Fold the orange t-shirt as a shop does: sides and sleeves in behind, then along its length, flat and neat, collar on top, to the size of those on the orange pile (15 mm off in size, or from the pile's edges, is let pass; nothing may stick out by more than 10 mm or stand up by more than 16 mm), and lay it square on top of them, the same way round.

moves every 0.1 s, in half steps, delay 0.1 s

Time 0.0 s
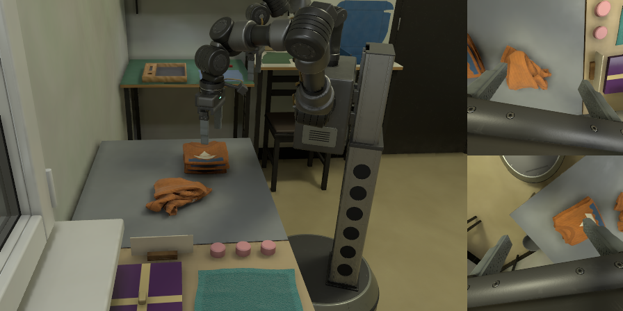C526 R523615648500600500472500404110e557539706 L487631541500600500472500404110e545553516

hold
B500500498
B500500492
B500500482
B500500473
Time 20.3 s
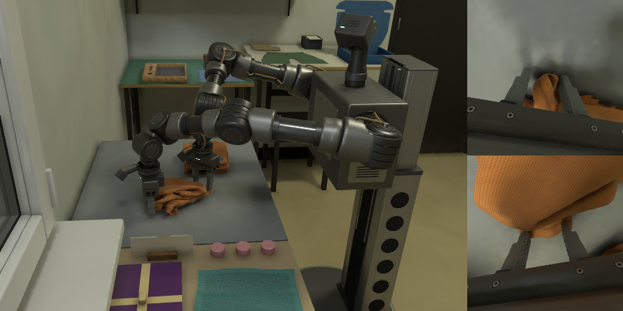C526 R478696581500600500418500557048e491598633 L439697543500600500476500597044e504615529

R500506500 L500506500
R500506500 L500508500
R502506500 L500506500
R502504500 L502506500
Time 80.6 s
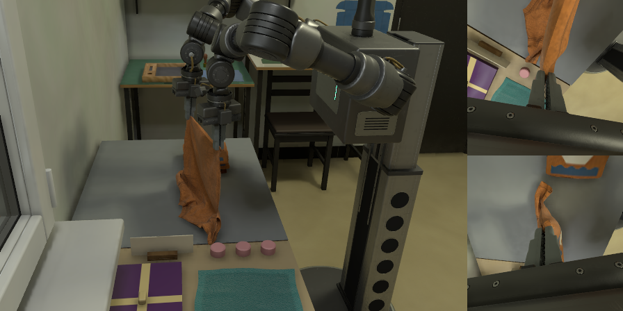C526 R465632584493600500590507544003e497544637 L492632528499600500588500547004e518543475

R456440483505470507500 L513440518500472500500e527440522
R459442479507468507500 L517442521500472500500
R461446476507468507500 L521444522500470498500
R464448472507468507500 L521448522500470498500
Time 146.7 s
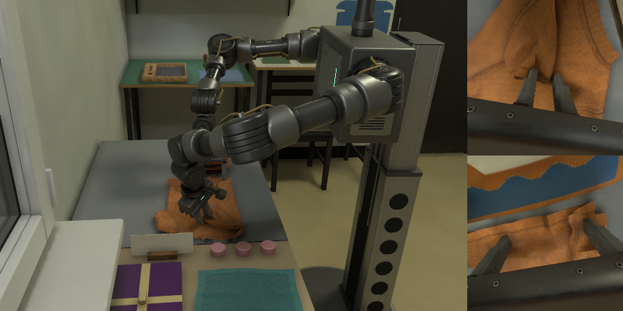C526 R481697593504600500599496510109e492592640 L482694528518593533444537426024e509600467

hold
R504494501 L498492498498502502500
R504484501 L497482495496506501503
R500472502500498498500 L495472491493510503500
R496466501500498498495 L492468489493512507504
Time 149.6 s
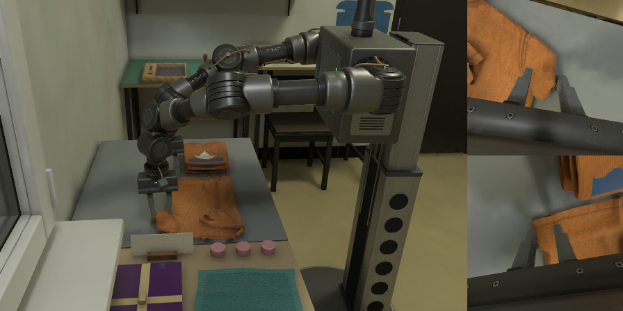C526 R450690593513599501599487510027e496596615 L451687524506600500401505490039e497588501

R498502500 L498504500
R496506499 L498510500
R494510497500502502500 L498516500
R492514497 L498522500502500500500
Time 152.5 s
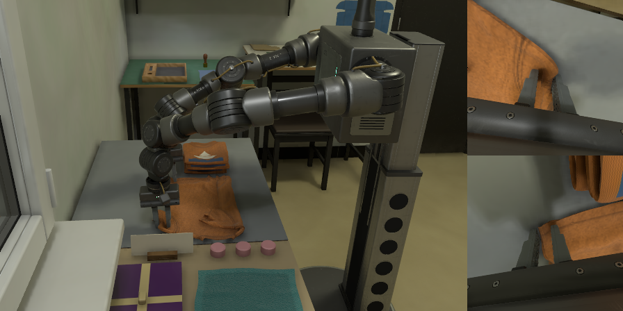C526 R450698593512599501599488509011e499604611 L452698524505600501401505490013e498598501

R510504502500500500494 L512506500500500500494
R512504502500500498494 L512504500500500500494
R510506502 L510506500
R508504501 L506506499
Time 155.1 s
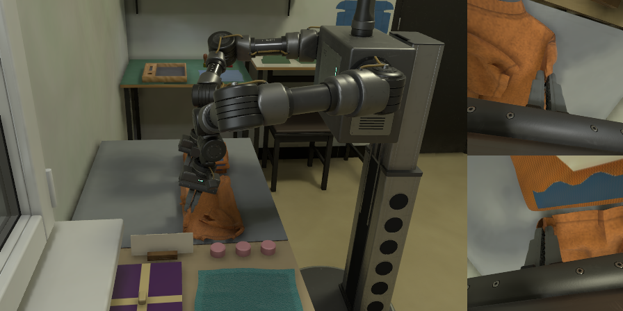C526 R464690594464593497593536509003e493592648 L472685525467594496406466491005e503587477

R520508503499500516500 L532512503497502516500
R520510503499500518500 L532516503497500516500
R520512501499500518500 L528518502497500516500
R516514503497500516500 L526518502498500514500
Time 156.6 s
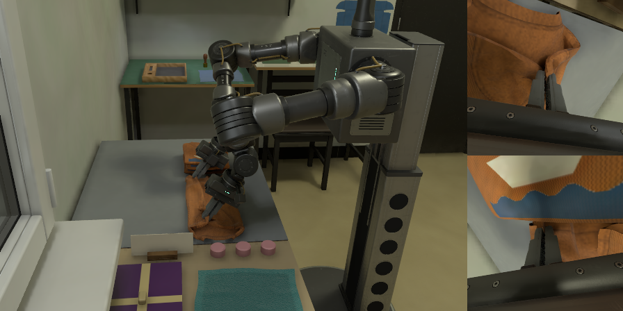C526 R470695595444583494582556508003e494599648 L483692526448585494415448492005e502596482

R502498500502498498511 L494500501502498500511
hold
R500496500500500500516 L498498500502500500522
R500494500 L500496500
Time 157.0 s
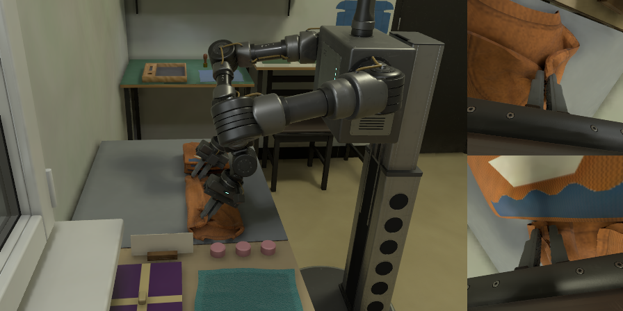C526 R471694595445583495583556509023e494599648 L482692526448585495415448491020e502596481

R500492498 L500494500
hold
hold
hold
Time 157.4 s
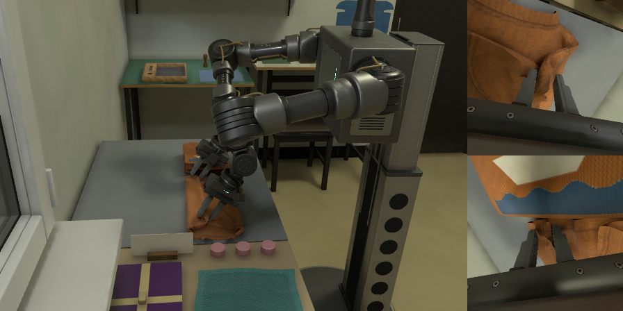C526 R471693595444583494582556509023e494598648 L482691526448585495415448491027e502596480

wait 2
R504496501 L504494501
R508490503500502500500 L506490501
R510482504 L510484504498500500500
R514480502498502498500 L514478504
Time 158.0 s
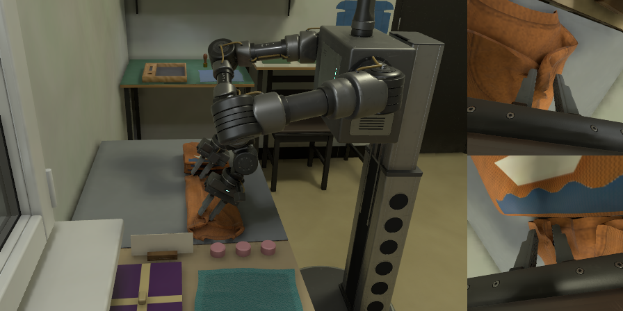C526 R472692595444583495583556508023e493597647 L483690527448585495415448491027e502595481

R518476501499500494500e498476498 L515474504499500496500
R520474501502500490500e497470493 L514476502499500492500
R518474499502500486500e496470499 L514478504502500488500
R521478497503500482500e496472501 L514480504503500482500
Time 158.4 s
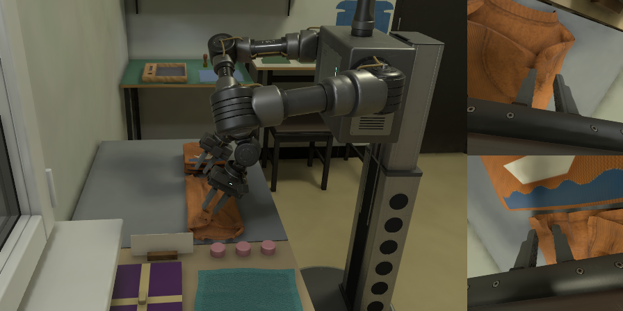C526 R476686595450586495586550509023e493592647 L486684527452588495413452491027e501590483

R516482499501500482500 L511484506501500480500
R514486498501500482500 L509488506501500482500
R511490498502500486500 L507492507502500486500e503482494
R506494499502500490500 L503494505502500490500
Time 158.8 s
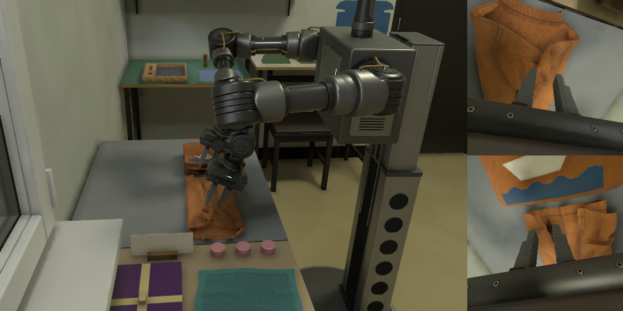C526 R479683595460591496591540509023e493588648 L488682529463593496408462491027e502586481

R504496499
hold
hold
hold
L500500502502496498500
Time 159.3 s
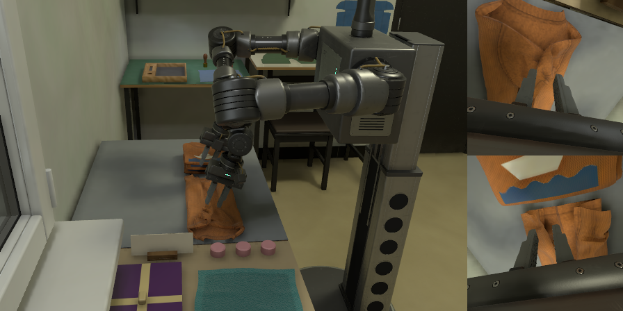C526 R479683595463593496592538509023e493587648 L488681529466594496407465491027e502584480

L497500504503492494500
L493500507506486491500
L490502511508482489497
L490504513508478487500
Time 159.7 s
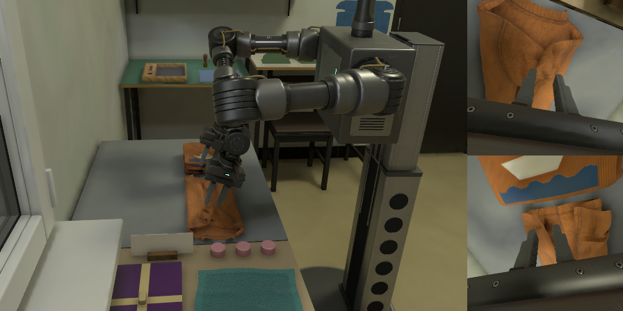C526 R479683595463593496592538509023e493587648 L487681530470595497406470483027e502585480

L490506513508476485500
L490506513508474485500
L491506509506474485500
L493506509506474487500
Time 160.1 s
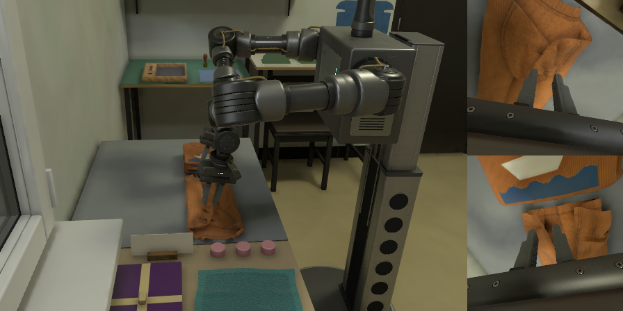C526 R479683595463593496592538509023e493587648 L485683532481598498408481465024e502586481

L491508509506476487500
R500500500 L491512509504474486500
L493514507504474486500
L493514507504476486500
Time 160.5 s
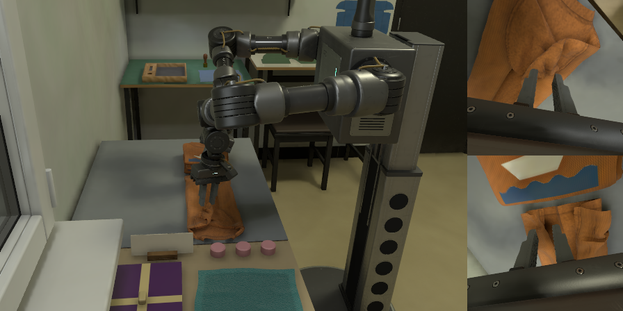C526 R479683595463593496592538509023e493587648 L483685534491600499415492448024e501589482

L493514505502478488500
L495512503501482492500
L497510504501488494500
hold
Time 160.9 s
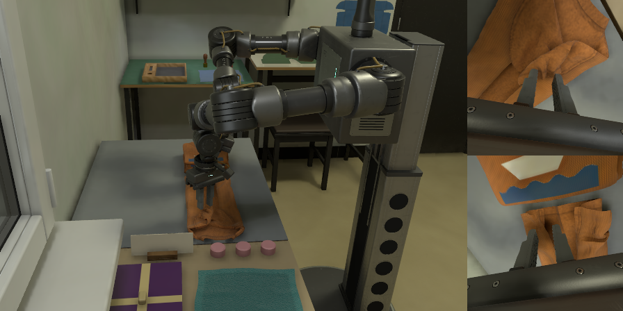C526 R479683595463593496592538509023e493587648 L482688535499600500423499436024e501592484

hold
hold
L500502500
L500508500500502500500e500498502
L500514500500504500500
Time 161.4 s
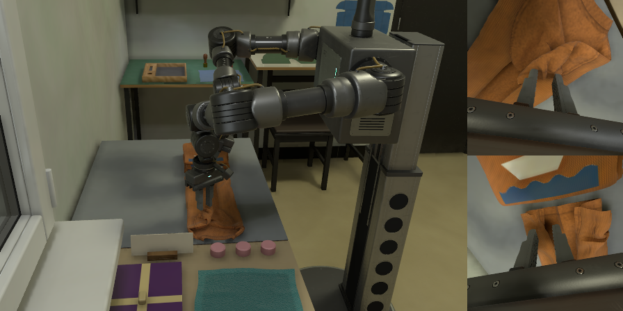C526 R479683595463593496592538509023e493587648 L482688535500600500424500435024e501592485

L498516500500504500500
L500516500500504500500
L500516500500504500500
L500514500500504500500
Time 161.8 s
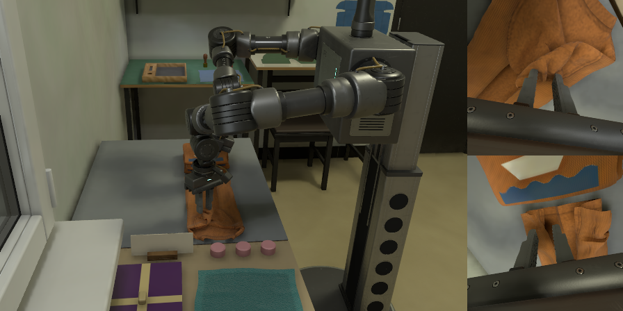C526 R479683595463593496592538509023e493587648 L482692535500600500422500437024e501594485

L500510500
hold
hold
L500500500500502500490
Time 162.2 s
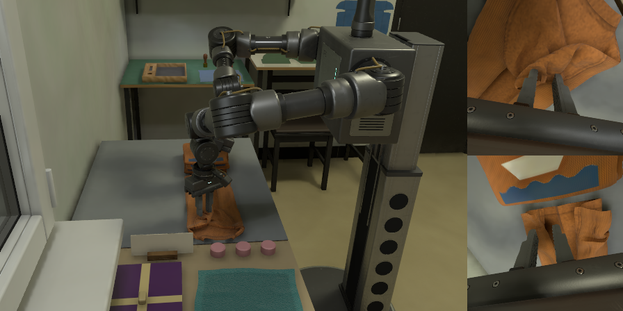C526 R479683595463593496592538509023e493587648 L482694535500600500421500438024e501595486

L500500500500502500490
L500500500500500500490
L500500500500500500490
L500500500500500500493
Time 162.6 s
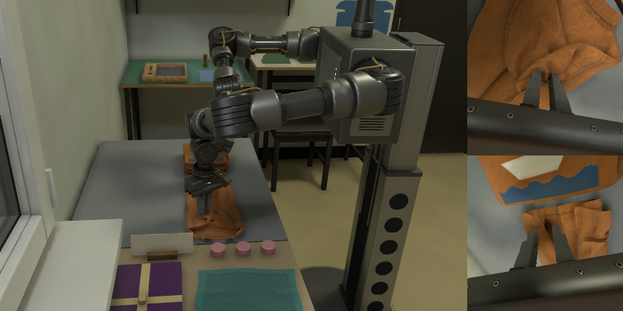C526 R479683595463593496592538509023e493587648 L482694535500600500421500439011e501595486

L500500500500500500494
hold
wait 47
L502494500500502502500
L504488501499504506500
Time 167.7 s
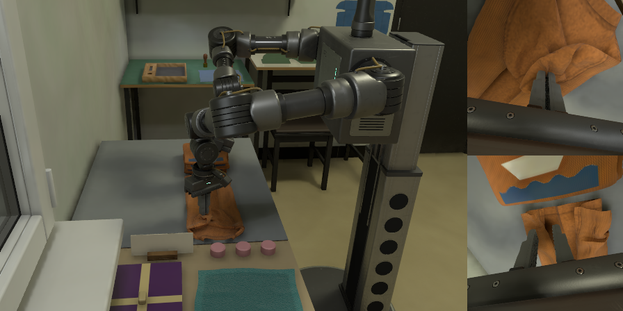C526 R479683595463593496592538509023e493587648 L482693535500600500420500439003e501594486

L506482501499510508500
L510480502498514510500
L514482502498518512500
L516486501496522514500
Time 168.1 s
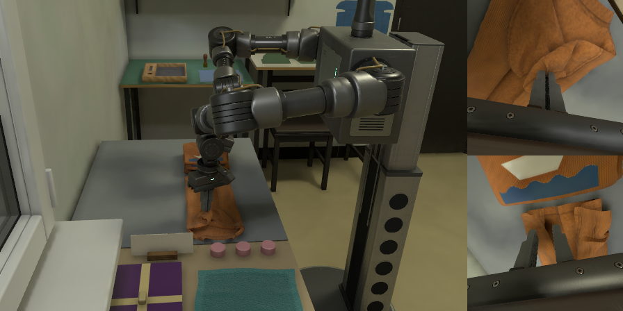C526 R479683595463593496592538509023e493587648 L484690536492600499415493447003e501592484

L516488501496524514500
L516490501496524514500
L516494501494522513500
L516498501494522513500
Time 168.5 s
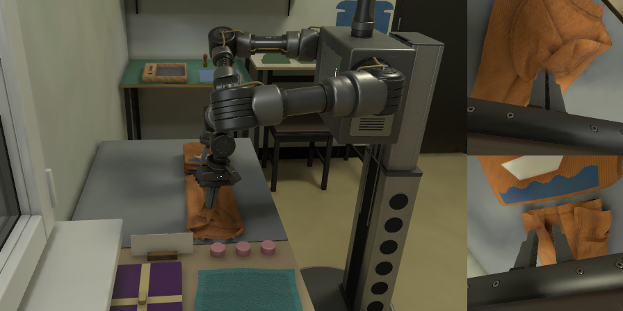C526 R479683595463593496592538509023e493587648 L486688536483599498409484461003e501590484

L518500503494522513500e496496512
L518502501494522513500e496494514
L516502501492522515500e493500517
L516504501492522515500e495506519
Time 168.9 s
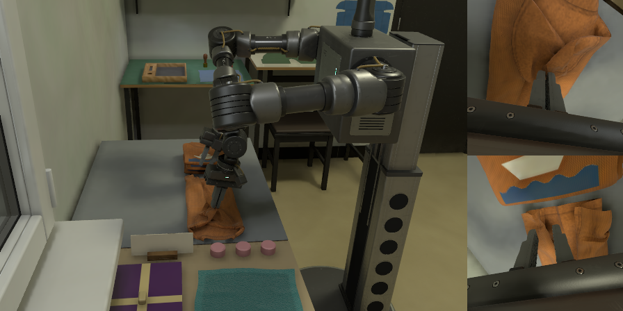C526 R479683595463593496592538509023e493587648 L490688536472596497406472479003e500589487

L516506501492522515500
L516506501490520515500
L516510501490520515500
L514510500490520515500
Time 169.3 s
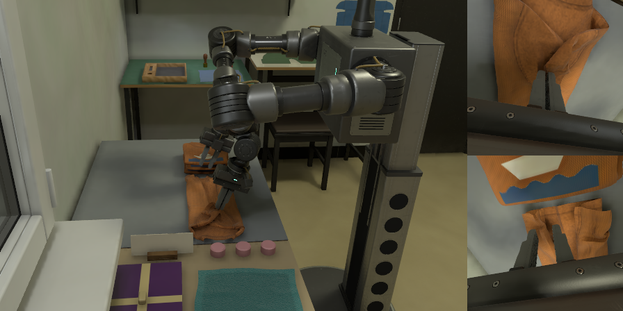C526 R479683595463593496592538509023e493587648 L494689536461592496408461495003e499592493

L512512500490518515500
L512510502492514515500e492506553
L510510500492512511500e493496554
L506506499495508507500e497494542
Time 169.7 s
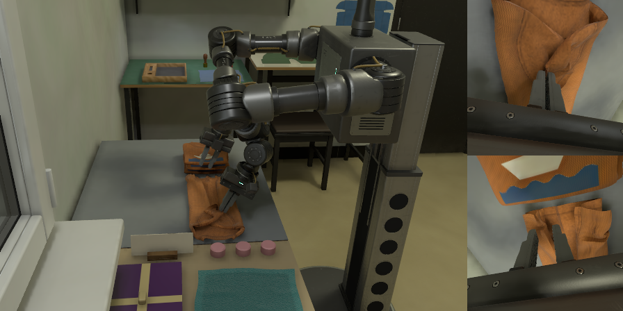C526 R479683595463593496592538509023e493587648 L496692536452588495412452508003e498593502

L502504498497504504500
hold
hold
hold
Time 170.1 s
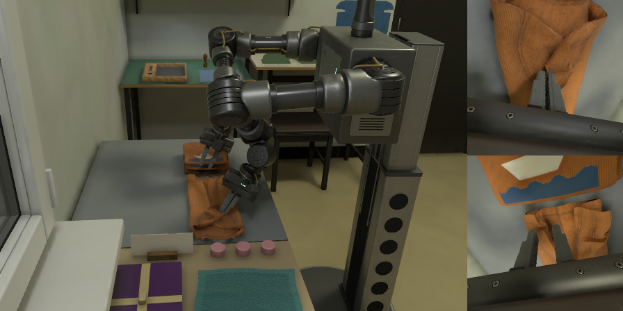C526 R479683595463593496592538509023e493587648 L496692536450587495413451510003e497593505

hold
L498500502
L496500501
L492500499500500498500
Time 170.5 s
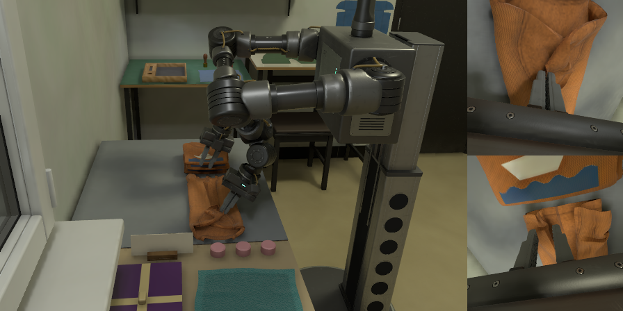C526 R479683595463593496592538509023e493587648 L496692536450587495413451510003e498593504

L488502498501500496500
L488502498501500494500
L488502500
L492500499501500496500
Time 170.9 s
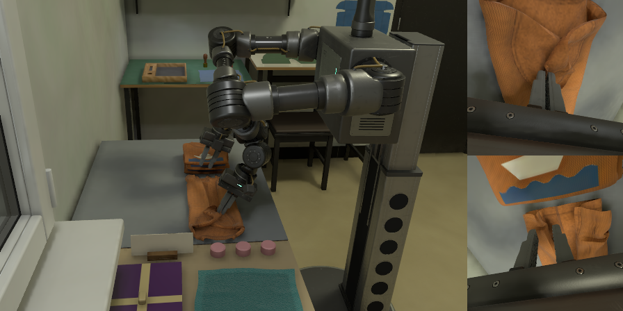C526 R479683595463593496592538509023e493587648 L494693536453588495412454510003e498593499

L494500499
L496500499
hold
hold
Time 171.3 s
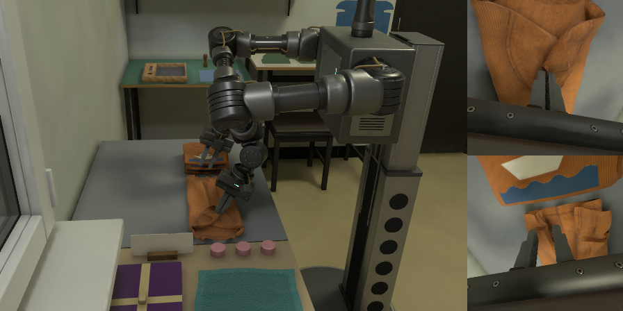C526 R479683595463593496592538509023e493587648 L493693536454589495411455510003e498592498

hold
L502500500500500498513
L502500500498502498521
L500496500
L500492500500500500500
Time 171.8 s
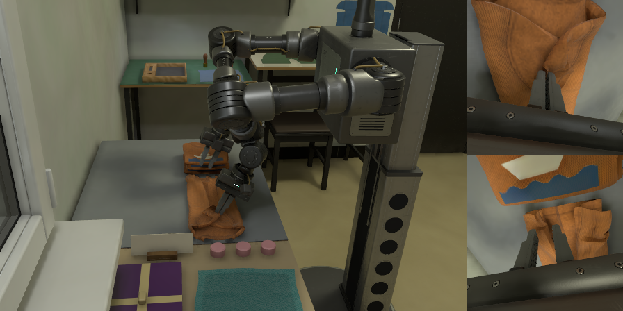C526 R479683595463593496592538509023e493587648 L493693536455589495411456511003e498592498

L506484501
L512476502
L516468503501500496500
L516468501501500494500
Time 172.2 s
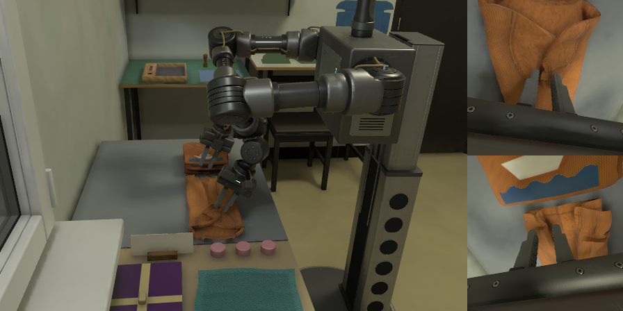C526 R479683595463593496592538509023e493587648 L495688536456590496411457510024e498588499

L510480500501500494500
hold
hold
hold
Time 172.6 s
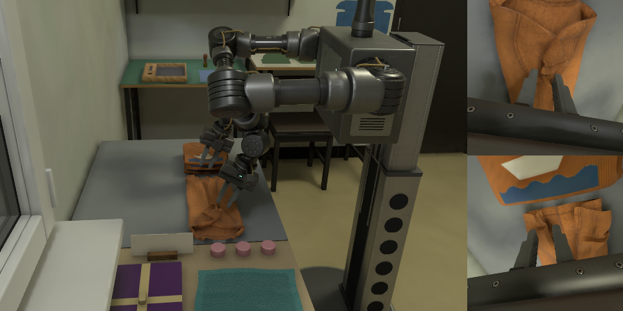C526 R479683595463593496592538509023e493587648 L496685536458591496409459510024e498586498

L498500500500496498500
L494498499505490497500
L488496498507482493500e503490480
L486496498510478489500e502488472
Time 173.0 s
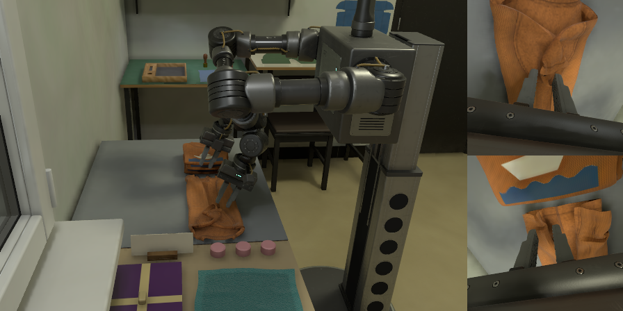C526 R479683595463593496592538509023e493587648 L495685536461592496408461503024e498585495

L482496497512474488500e503488466
L482498497512472488500
L484500497512470488500
L484498497512468486500
